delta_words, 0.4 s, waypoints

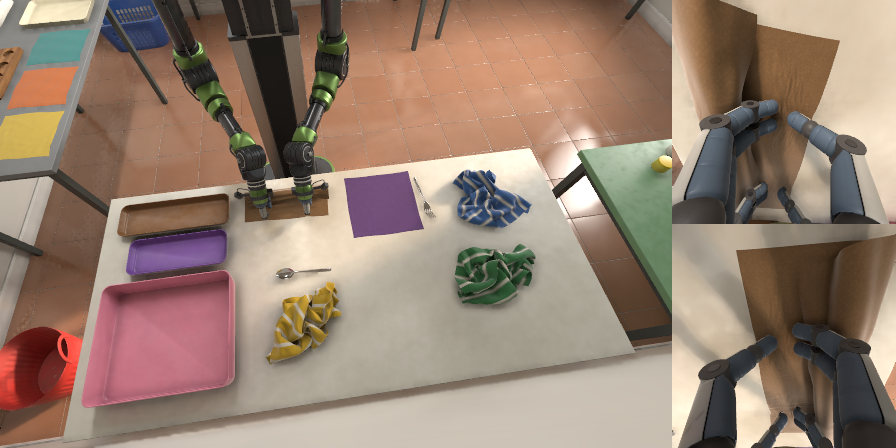R -275 1042 572, -1 100 0, -13 0 99, 16, tips 0 -16 142, 12 17 145, -12 18 145. L -124 1042 588, -1 100 0, 13 0 -99, 10, tips 0 12 141, 12 -14 144, -12 -14 144. Base. Camera 1057, -1 90 44, 100 1 0

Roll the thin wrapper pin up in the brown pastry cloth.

R up 1 tipaway 0 open 17t500491504i500508502m500510503 L up 1 tipaway 0 open 22t500512504i500490503m500489503 B500500500
